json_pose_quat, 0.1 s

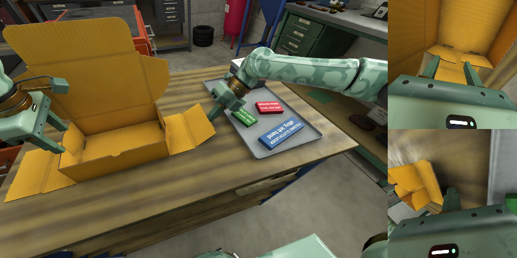R 537 -167 20, -4 61 -79, 5 -79 -61, 0. L 525 245 81, 12 1 -99, -99 -5 -12, 58. Base. Head -16 50. Camera 219 -22 378, 62 -18 -77, -27 -96 0
{"right": {"position": [0.537, -0.167, 0.020], "rotation": [0.324, -0.946, -0.029, 0.009], "gripper": 0.000}, "left": {"position": [0.525, 0.245, 0.081], "rotation": [0.046, -0.725, 0.686, -0.041], "gripper": 0.058}, "base": [0.000, 0.000, 0.000], "head": [-0.279, 0.872]}

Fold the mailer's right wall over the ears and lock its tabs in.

{"right": {"position": [0.535, -0.138, 0.020], "rotation": [0.331, -0.943, -0.029, 0.008]}, "left": {"position": [0.524, 0.245, 0.071], "rotation": [0.044, -0.726, 0.685, -0.039], "gripper": 0.059}, "head": [-0.277, 0.872]}
